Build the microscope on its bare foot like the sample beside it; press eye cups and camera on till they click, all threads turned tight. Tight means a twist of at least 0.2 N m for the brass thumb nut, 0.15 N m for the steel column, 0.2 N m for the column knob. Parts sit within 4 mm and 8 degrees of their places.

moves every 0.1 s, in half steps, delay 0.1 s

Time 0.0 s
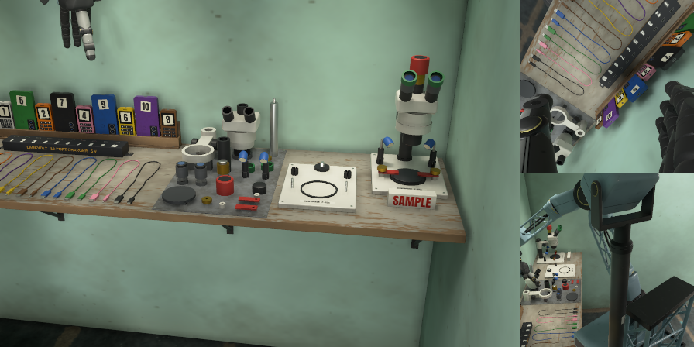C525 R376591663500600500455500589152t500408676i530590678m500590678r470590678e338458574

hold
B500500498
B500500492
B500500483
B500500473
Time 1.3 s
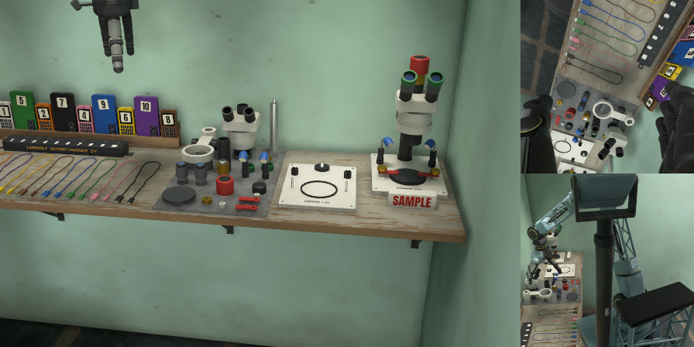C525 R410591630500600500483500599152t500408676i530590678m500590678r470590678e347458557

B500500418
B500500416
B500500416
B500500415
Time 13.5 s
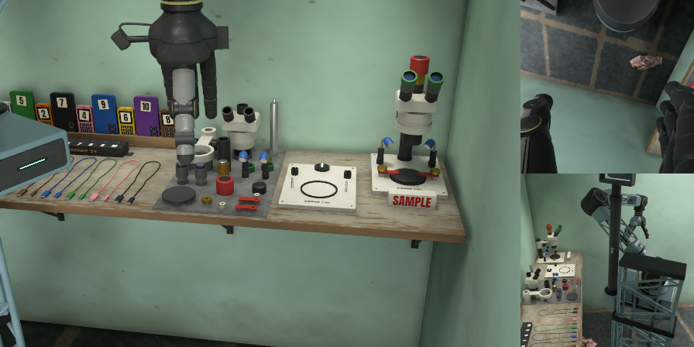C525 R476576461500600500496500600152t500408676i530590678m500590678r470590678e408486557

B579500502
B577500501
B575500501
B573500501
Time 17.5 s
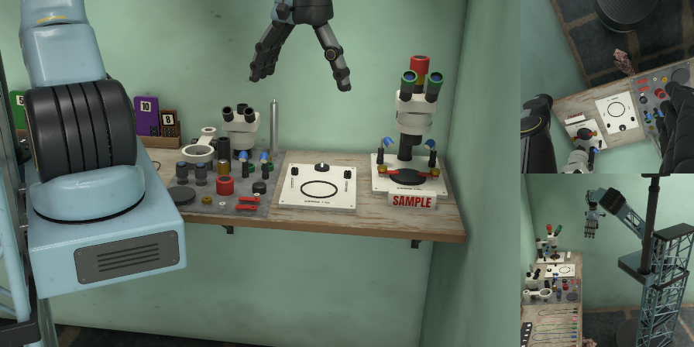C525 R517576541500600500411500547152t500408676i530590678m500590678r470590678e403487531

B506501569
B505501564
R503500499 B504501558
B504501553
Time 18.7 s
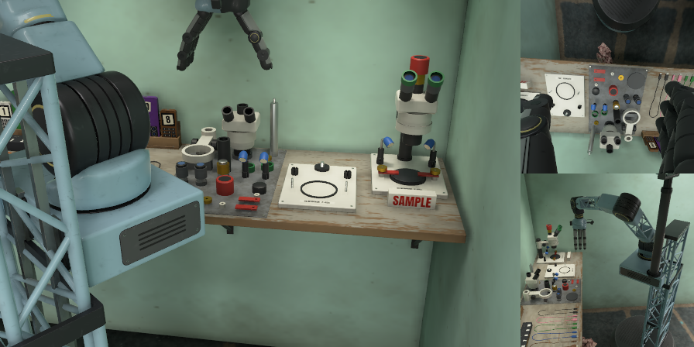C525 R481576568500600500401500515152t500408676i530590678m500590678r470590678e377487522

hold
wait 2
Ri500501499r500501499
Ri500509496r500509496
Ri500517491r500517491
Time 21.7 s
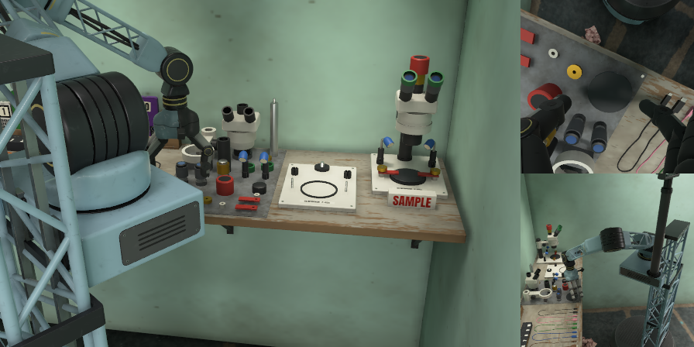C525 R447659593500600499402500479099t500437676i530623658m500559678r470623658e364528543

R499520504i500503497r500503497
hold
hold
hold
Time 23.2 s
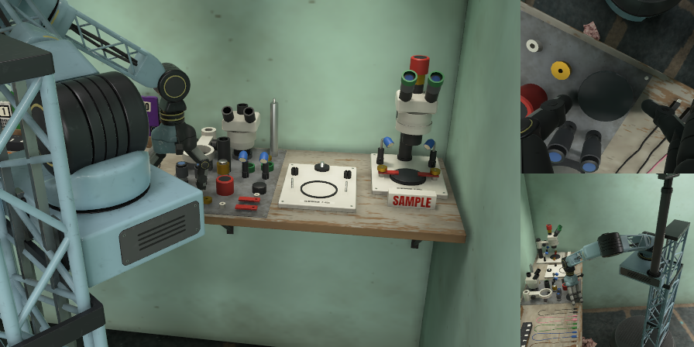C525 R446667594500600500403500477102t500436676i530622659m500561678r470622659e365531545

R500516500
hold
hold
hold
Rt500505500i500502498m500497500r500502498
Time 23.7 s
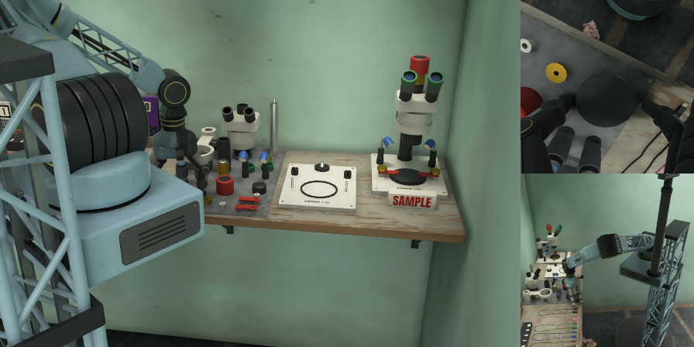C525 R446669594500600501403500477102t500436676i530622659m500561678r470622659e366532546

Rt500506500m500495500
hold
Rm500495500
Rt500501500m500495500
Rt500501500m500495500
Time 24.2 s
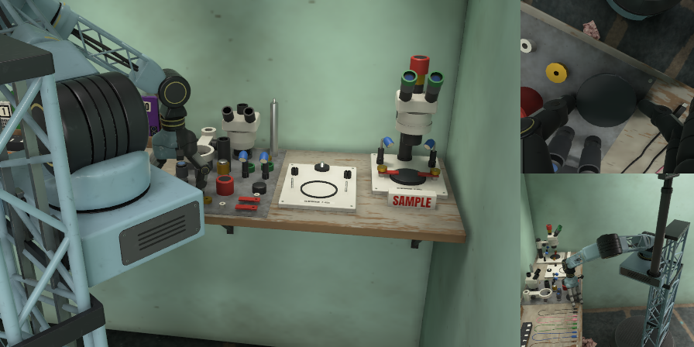C525 R446669594500600501403500477091t500441676i530621660m500556678r470621660e366532546

Rt500502500m500495500
Rt500503500m500495500
Rt500499500m500499500
Rt500504500i500502498m500493500r500502498
Rt500509500i500498501m500485499r500498501
Rt500514499i500494505m500480497r500494505
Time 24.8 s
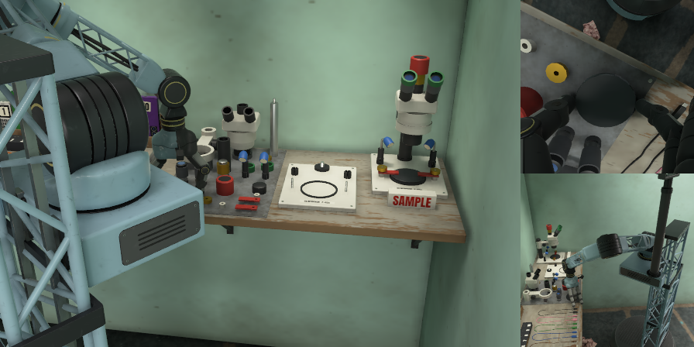C525 R446669594500600501403500477085t500442676i530619662m500551678r470619662e365532546

R503490499i500493505r500493505
R503474499t500515499i500494504m500479497r500494504
R519450501t500515499i500496503r500496503e502472490
R544428503i500499500r500499500e518464498
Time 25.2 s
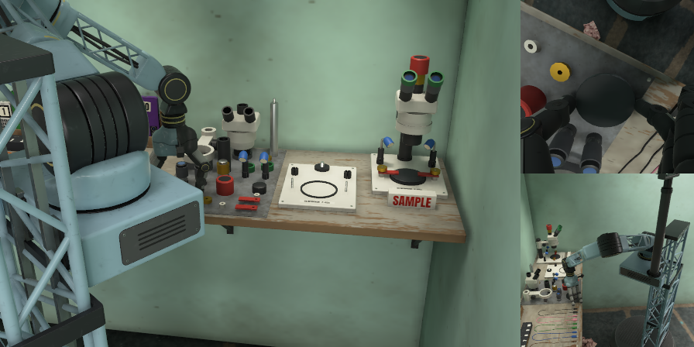C525 R447665594500600501403500477083t500443676i530607671m500550678r470607671e366529545

R579422506i500501499r500501499
R608434508
R625452508i500495503r500495503
R633468510
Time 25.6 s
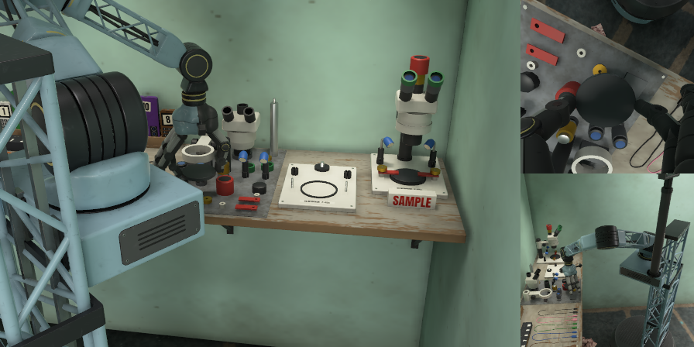C525 R467651595500600501403500477083t500443676i530607671m500550678r470607671e378523550

R635478509e593510553
R635486509e596516552
R636490507i500498501r500498501e599518549
R635492509e602520546
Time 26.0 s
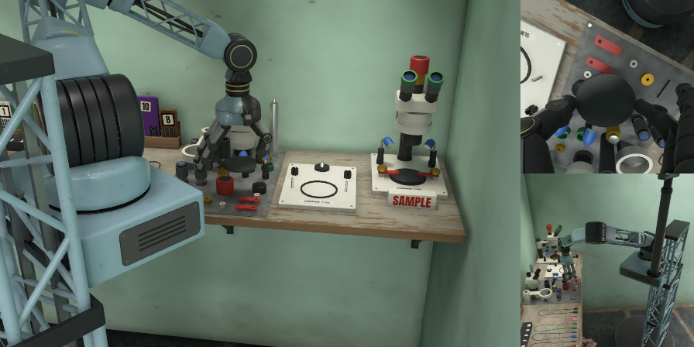C525 R493648596499600500403499477083t500443676i530603673m500550678r470603673e398525561

R637496510
R637502510i500498501r500498501
R636514507
R631530508503500499500
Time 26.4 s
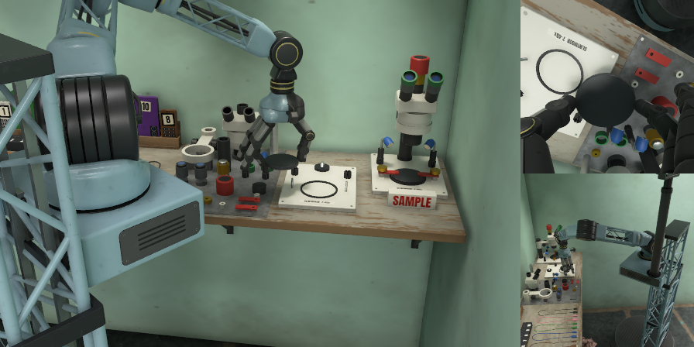C525 R521648598499600500403499477083t500443676i530601674m500550678r470601674e421531569

R612548507
R583564507
R549566505
R520554503e524542511
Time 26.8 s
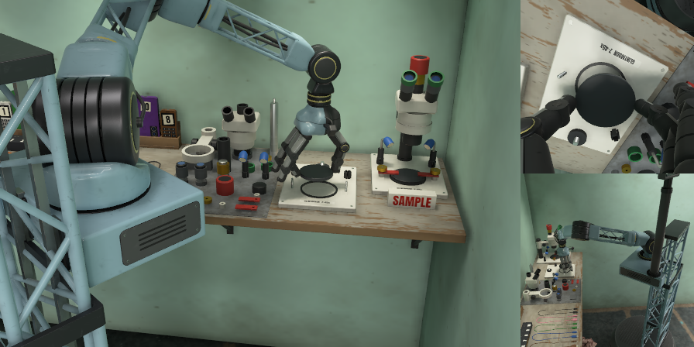C525 R538658599499600500403499477083t500443676i530600674m500550678r470600674e436538572

R504532500
hold
R498502499
hold
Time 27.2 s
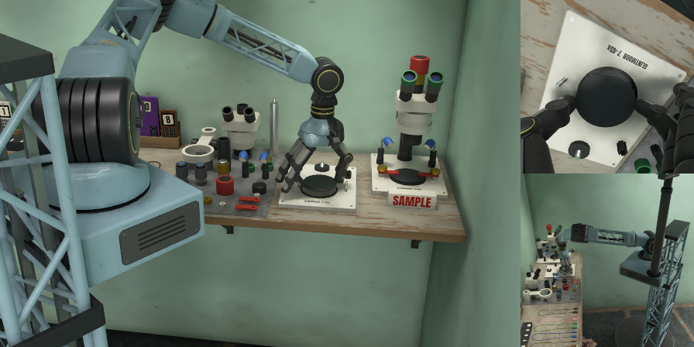C525 R540664599500600501403500477083t500443676i530600674m500550678r470600674e439544574

hold
hold
hold
R499500497504500500500
R496500494506500500500
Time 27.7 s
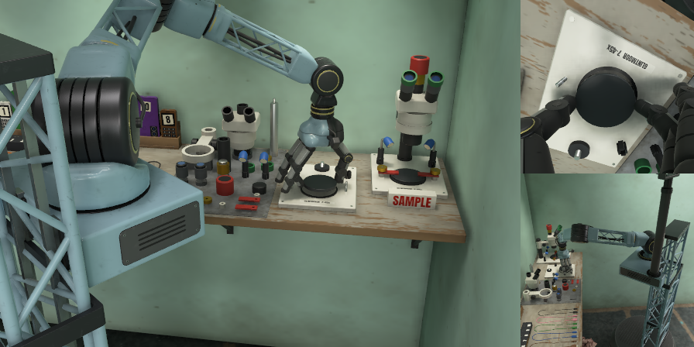C525 R540664599500600501403500477083t500443676i530600674m500550678r470600674e439543573

R496502494
R499506497
R500510500
R500508500
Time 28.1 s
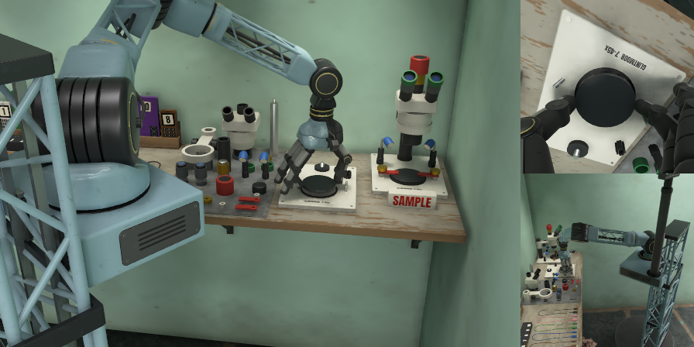C525 R539665598500600504403501477083t500443676i530600674m500550678r470600674e439543573

R501506498
R500506500
R500506500
hold
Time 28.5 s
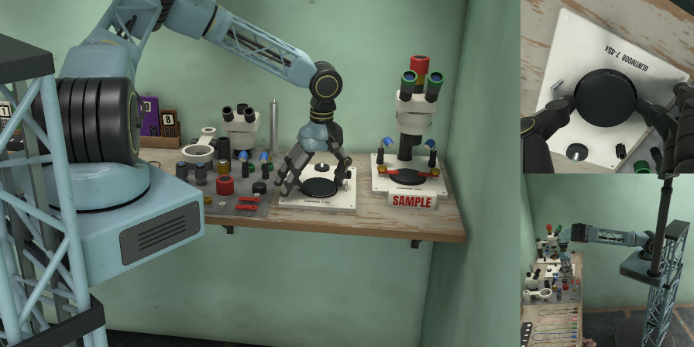C525 R539667598500600503403501477083t500443676i530600674m500550678r470600674e439544573

hold
Rt500511499i500499500m500484498r500499500
Rt500504500m500495500
Rt500499500i500501500m500501500r500501500
Ri500501500r500501500
Rt500499500
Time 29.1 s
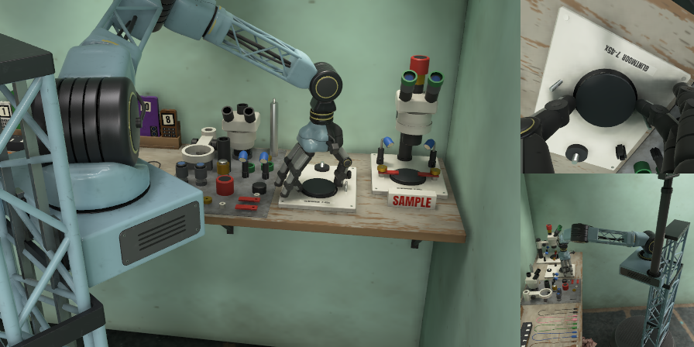C525 R539667598500600503403501477086t500442676i530600674m500552678r470600674e439544573

Rt500499500m500501500
Rt500497500m500503500
Rt500493500i500508495m500508500r500508495
Rt500491500i500513492m500511500r500513492
Rt500493500i500514491r500514491
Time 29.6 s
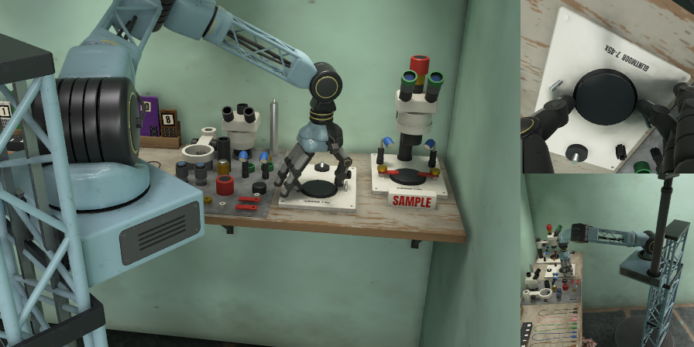C525 R539667598500600503403501477095t500438676i530604672m500556678r470604672e439544574

Rt500497500i500513491r500513491
Ri500510492r500510492
Ri500508493r500508493
Ri500506494r500506494
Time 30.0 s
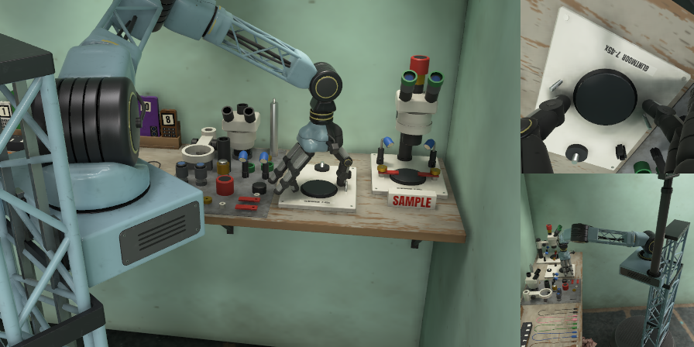C525 R539667598500600503403501477105t500434676i530619662m500563678r470619662e439544574

hold
hold
hold
hold
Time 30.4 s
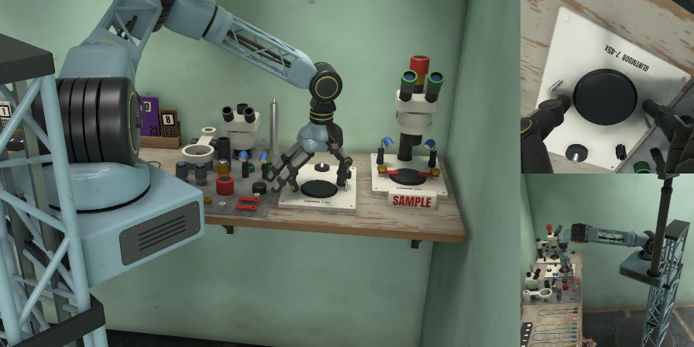C525 R539667598500600503403501477105t500434676i530624657m500563678r470624657e439544574

R500496500i500501500r500501500
R500482500
R501466498
R501458498
R503462499
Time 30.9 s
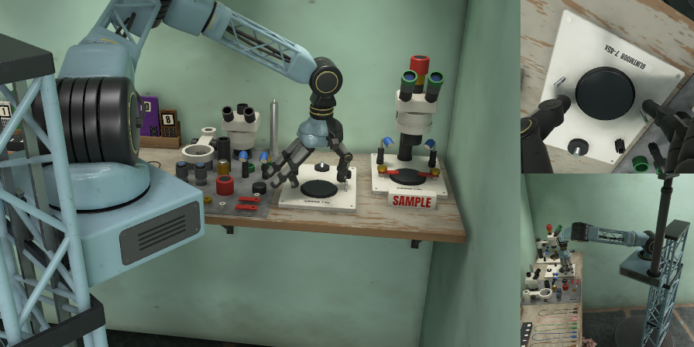C525 R539662598500600504403501477106t500434676i530625657m500563678r470625657e439540573

R502476501
hold
hold
hold
hold
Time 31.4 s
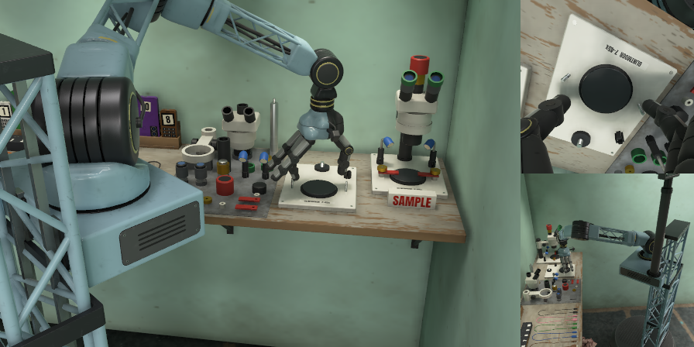C525 R539659598500600503403501477106t500434676i530625657m500563678r470625657e438539572

R492484499t500502500m500498500
R478470501500498500500t500506500m500495500
R444458503500496500500t500509500m500492500
R409458505498494499500t500511500m500490500e414464483
R380466509498492499500m500489500e389468478
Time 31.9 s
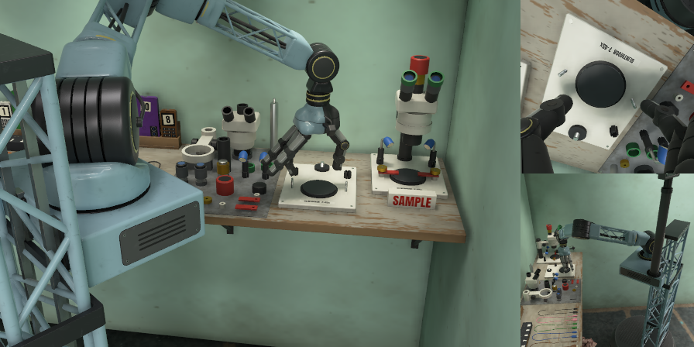C525 R532653599500600504403501476094t500440676i530625657m500557678r470625657e428532570

R367476509496492499500t500506500m500488500e384472472
R363490507496492500500t500505500m500488500e386476469
R363494507496492500500t500506500m500495500
R362502509497492501500t500509500m500495500
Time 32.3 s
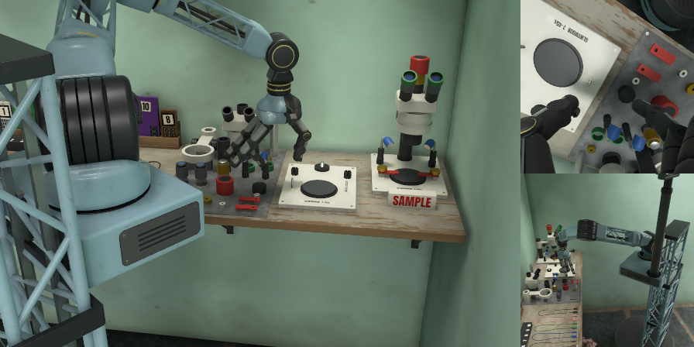C525 R506649601500600502405501470073t500447676i530625657m500543678r470625657e405527564

R367510509497492501500t500510500
R385526507497494501500t500502499i500499501m500493499r500499501
R411540506497494501500t500501500i500499500m500499500r500499500
R448544502t500502500
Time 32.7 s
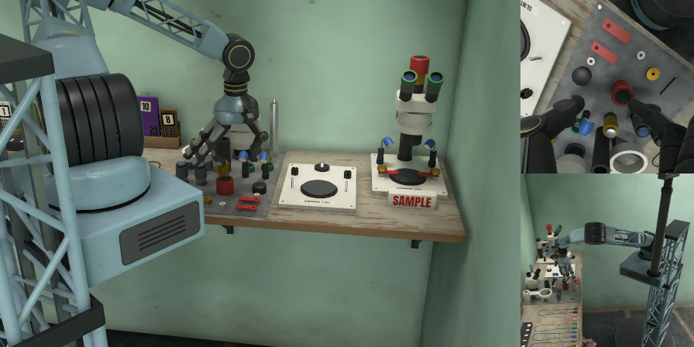C525 R483651602500600501406501466061t500455676i530625657m500540678r470625657e391526559

R480536501t500504500m500496500e488524504
R498520499t500508499i500499500m500488498r500499500
Rt500502500i500505495m500501500r500505495
Ri500508492r500508492
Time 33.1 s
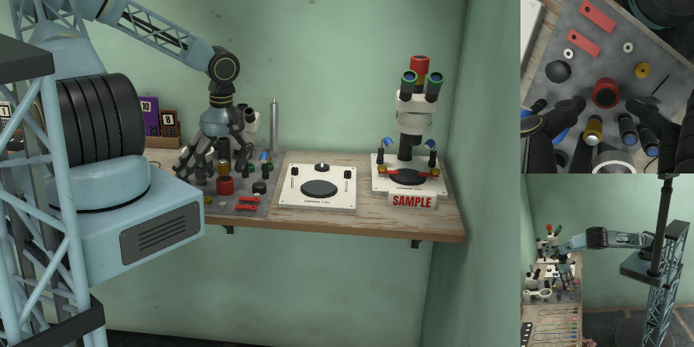C525 R476658603500600500406500465054t500458676i530618663m500535678r470618662e387530558

hold
hold
R501508498i500505496r500505496
R503518499i500505496r500505496
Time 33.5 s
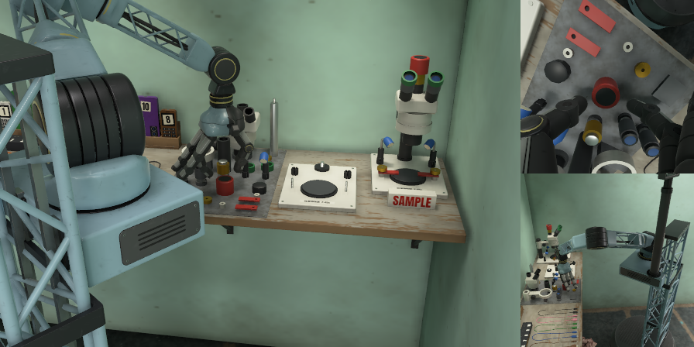C525 R476658603500600500406500465057t500459676i530621661m500539678r470621661e387530558

R503532499
R502538501i500501499r500501499
R501534498i500501499r500501499
R498522499
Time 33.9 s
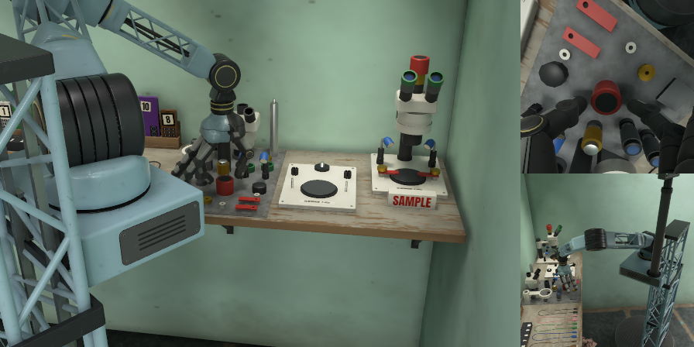C525 R477664603500600500406500465058t500459676i530623658m500539678r470623658e389534560

hold
R500502500
hold
hold
Rt500503500m500497500
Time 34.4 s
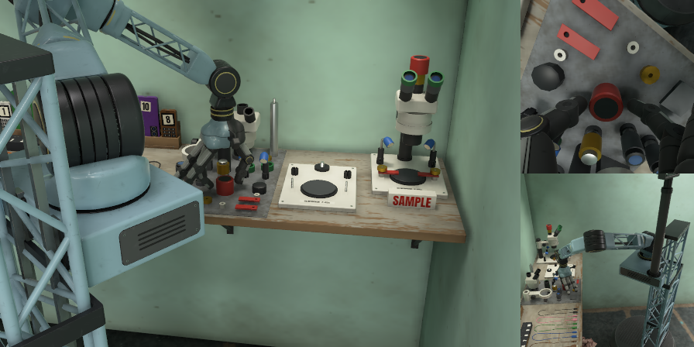C525 R477666603500600500406500465058t500459676i530623658m500539678r470623658e389535561

Rt500505500m500495500
hold
Rt500505500m500495500
Rt500505500m500495500
Rt500505500m500495500
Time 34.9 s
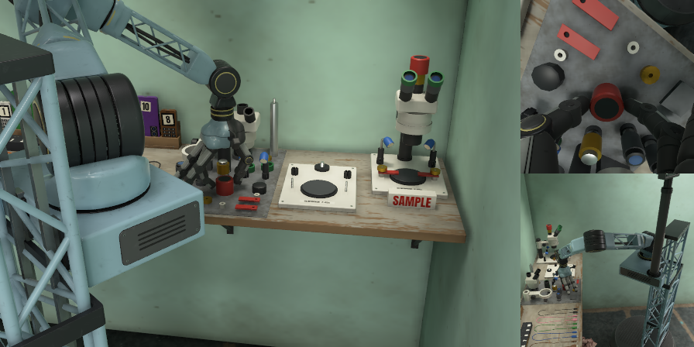C525 R477666603500600500406500465045t500464676i530623658m500533678r470623658e389535561

Rt500501500m500499500
Rt500506499i500499500m500491498r500499500
Rt500511497i500496503m500482495r500496503
Rt500516495i500493506m500476492r500493506
R501492498i500493505r500493505
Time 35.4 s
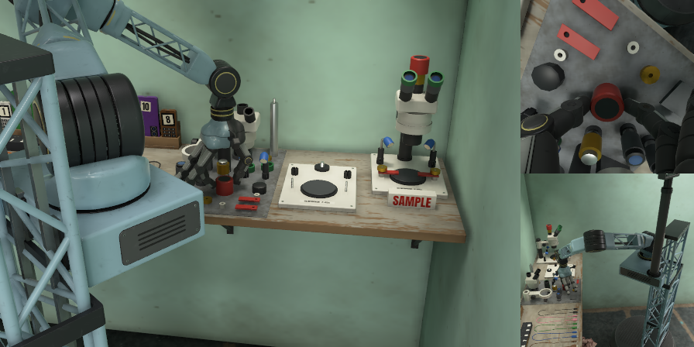C525 R477666603500600500406500465042t500466676i530616665m500531678r470616665e389535561

R501476498t500516495i500495504m500476492r500495504
R499446502t500516496i500495503r500495503
R500414504i500494504r500494504e487454476
R499396515500498500500
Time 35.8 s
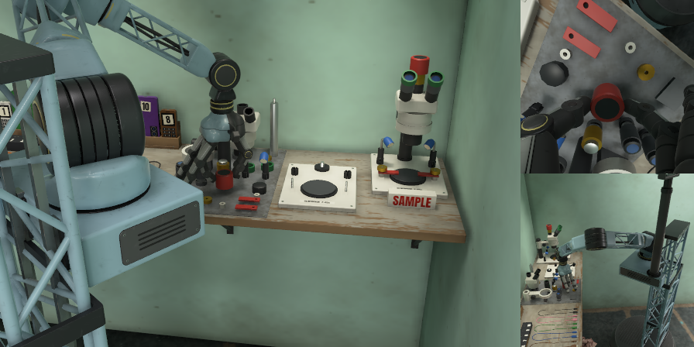C525 R476659603500600500407500465042t500466675i530610669m500531678r470610669e388531559

R499394525500496500500i500494503r500494504
R494422545500492500500
R494466564500488500500i500496502r500497501
R491512578500486500500i500494503r500499500
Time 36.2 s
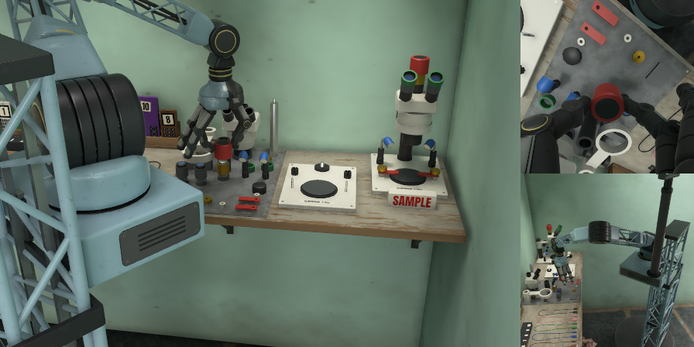C525 R476641611500600501408500460042t500466676i530603673m500531678r470603673e387522555

R492540580499486502500
R493546559500490500500i500495502r500496502
R496540533i500496502
R498526510502498501500
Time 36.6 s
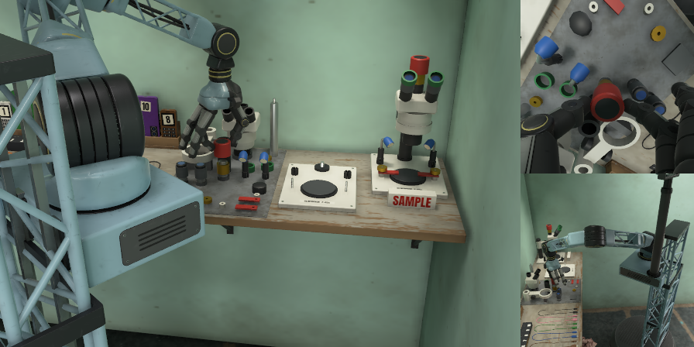C525 R474649623500600499412500453042t500466676i530597675m500531678r470600674e391531560

R501510503i500498501r500497501
hold
Rr500497501
hold
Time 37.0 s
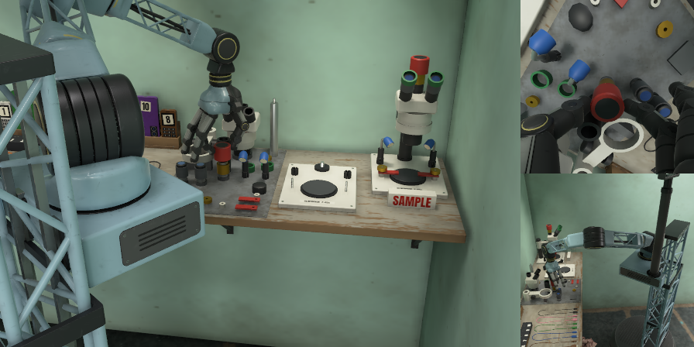C525 R474651624499600500412500453042t500466676i530595676m500531678r470597675e392531561

hold
R501500498
R501502498
R502506501
R502508501
R500510500
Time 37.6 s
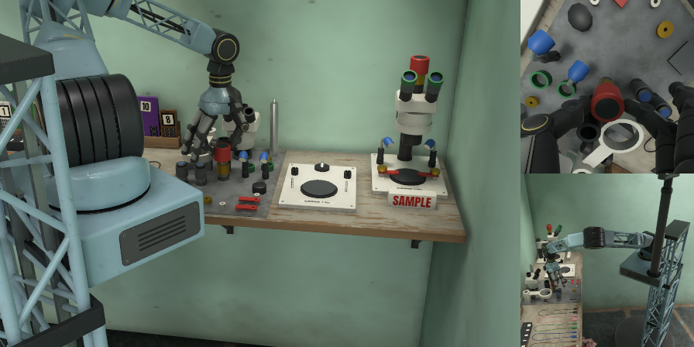C525 R475651624499600500412500453042t500466676i530595677m500531678r470596676e392532561

R499510497
R501510498
R500510500e499512504
R500506500e499510504
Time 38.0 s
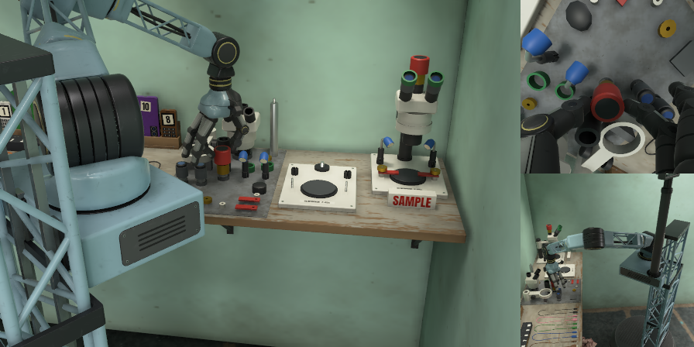C525 R475654624499600500412500453042t500466676i530595677m500531678r470596676e392533562

Re499504502
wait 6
Rt500520494i500501499m500470489
Rt500531488i500503498m500455479r500502499
R500506500t500536485i500502499m500448473r500501500
R500510500t500536485i500501500m500447472r500499500
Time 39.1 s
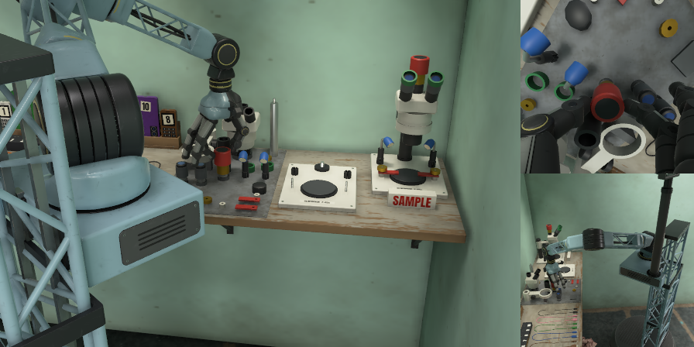C525 R474654624499600500412500453041t500467675i530595676m500531678r470596676e392534562

R500516500i500499501
R500522500i500498501
R500528500
R498530499
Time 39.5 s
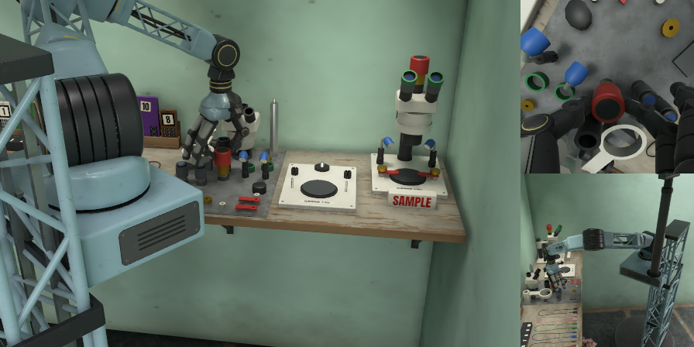C525 R475655624499600501412500453040t500468675i530596676m500531677r470595676e392534562

R498530499
hold
R498530499
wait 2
R498516499t500518495m500470491
R498502499t500499500m500499501
R498502499m500500501
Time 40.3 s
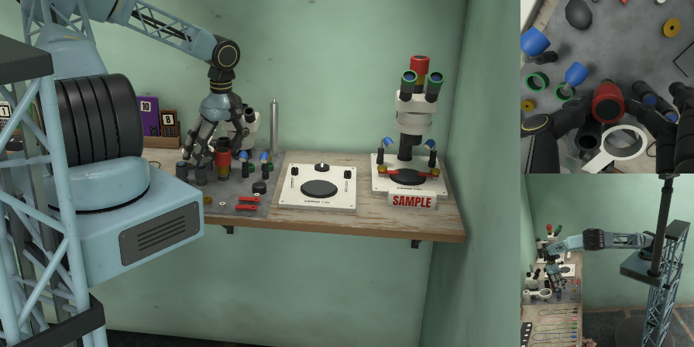C525 R475655624499600500412500453041t500468675i530595676m500532677r470595676e392534562

R498500499
R500492500t500501500m500500499
R500478500t500499500i500502499m500500499r500502499
R501460498t500496500i500504498m500503499r500504498
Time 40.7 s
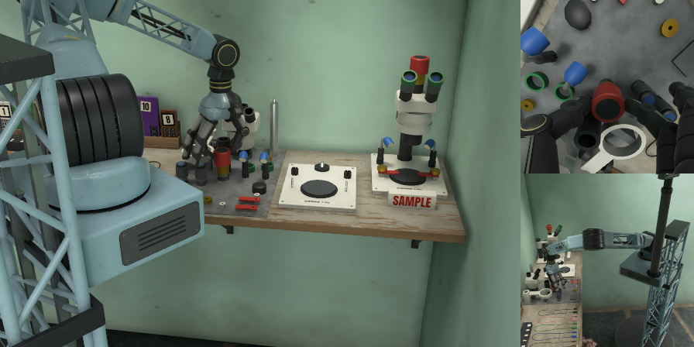C525 R474654624499600500412500453045t500466675i530595676m500534678r470595676e392533561

R501448498t500494500i500516491m500504500r500516492
R500456500t500494501i500517490r500520488
R502470501t500497501i500516490r500516490
R502486501i500514490r500514490
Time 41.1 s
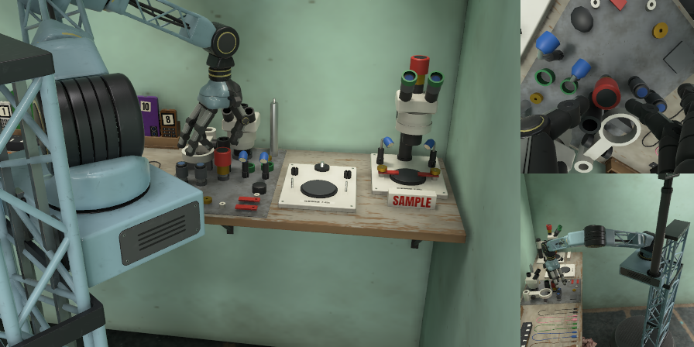C525 R474646624499600501412500453053t500461675i530608669m500537677r470609669e391528560

Ri500511492r500509493
Ri500508494r500507495
Ri500504496
hold
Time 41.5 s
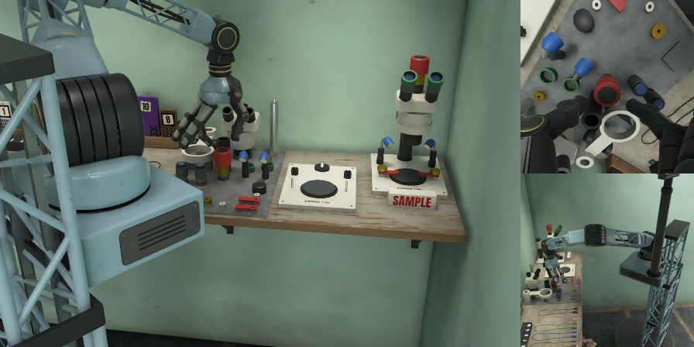C525 R475644624499600500412500453055t500460676i530623659m500538678r470622659e391527559

Rt500497501i500501499m500503501r500501499
Rt500484504i500503497m500516504
Rt500466504i500503497m500534504
Rt500455500i500505496m500541501
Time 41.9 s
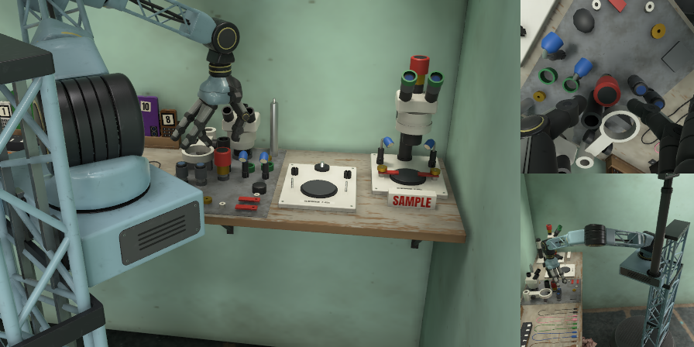C525 R475644624499600500412500453073t500452678i530621660m500548681r470624657e391527559

Rm500536496
Ri500505496
Rt500488496m500510497
hold
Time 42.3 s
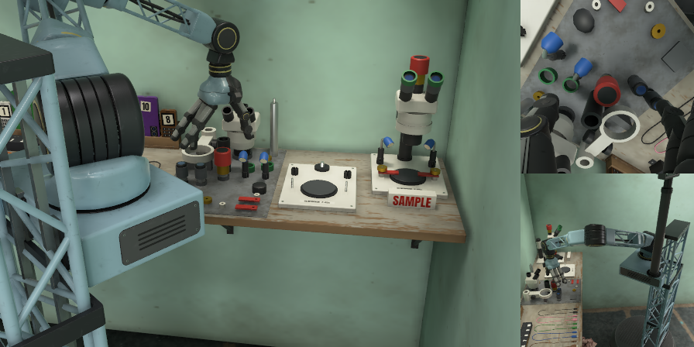C525 R475644624499600500412500453150t500414678i530623658m500587679r470624657e391527559

hold
R501486496500502500500t500501499m500496500
R509470488500508500500t500506500m500492500
R528460464500526500500t500509500m500490500
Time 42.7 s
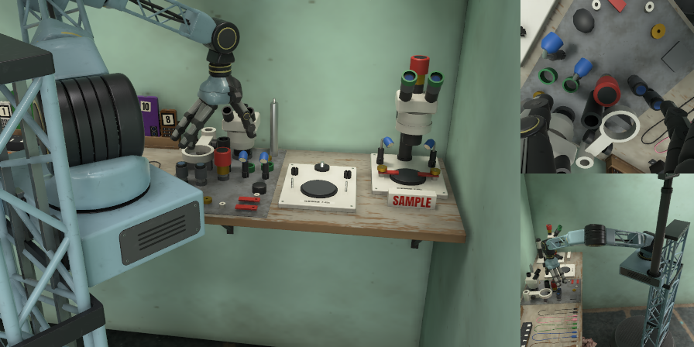C525 R475643624499600500411500454152t500410676i530625657m500587678r470624657e391526559

R551462438500546500500t500510500m500490500e503480492
R570478415500564500500t500510500m500490500e507490498
R575500406498570499500t500508500m500490500
R572536407498568499500t500507500m500489500
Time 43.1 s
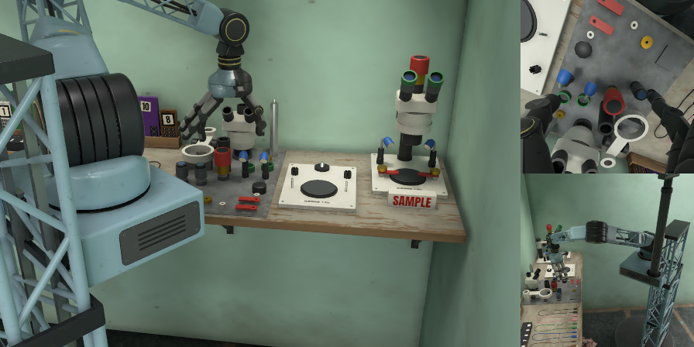C525 R483636613500600501402500480132t500420676i530625657m500576678r470624657e392523558

R563564421498560499500t500506500m500489500
R547594441498544499500t500507499m500489500
R531608462498528499500t500507499m500489500e524570534
R516608478498516499500t500508499m500489500
